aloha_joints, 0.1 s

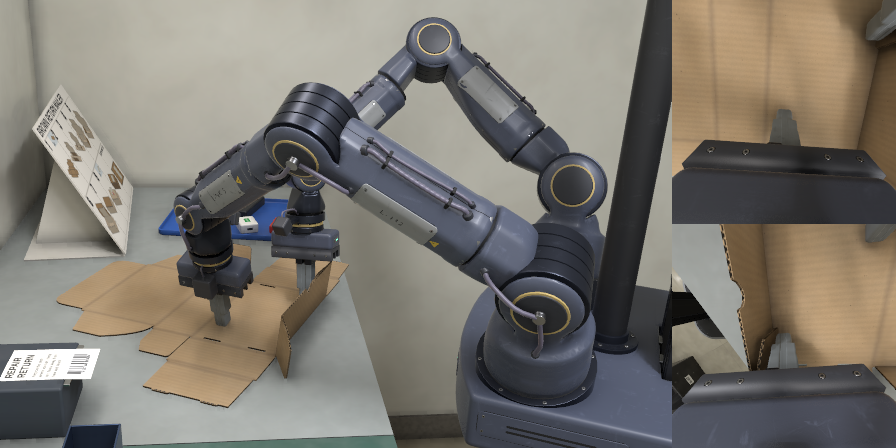R joints -4 53 17 92 -32 50 -51, 470 -40 21, -10 14 -99, 100 3 -9, 0. L joints 2 58 14 76 -22 49 -69, 572 81 17, 1 -26 -97, -100 0 -1, 0. Torso joints 487. Base. Camera 19 1105 632, 31 -88 -36, -94 -34 4
[0.033, 1.005, 0.245, 1.326, -0.390, 0.862, -1.210, 0.00, -0.070, 0.925, 0.305, 1.610, -0.560, 0.872, -0.885, 0.00, 0.487, 0.000, 0.000, 0.000]

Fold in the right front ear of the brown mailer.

[0.039, 1.031, 0.239, 1.325, -0.395, 0.844, -1.213, 0.00, -0.058, 0.946, 0.322, 1.559, -0.544, 0.875, -0.908, 0.00, 0.486, 0.000, 0.000, 0.000]
